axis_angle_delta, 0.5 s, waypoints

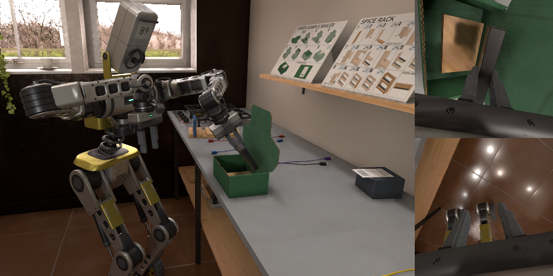R 349 -185 191, 10 0 -99, 1 -100 0, 45. L 540 91 158, 39 40 -83, 59 59 56, 17. Base. Camera 1026 -917 511, -51 82 -28, 85 53 1

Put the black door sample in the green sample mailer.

right position: 0.0 0.0 0.0
left position: 0.6 0.4 -6.5; rotation: 0.70 -0.71 0.00 10.5; gripper: 0.0
base: 0.0 0.0 0.0
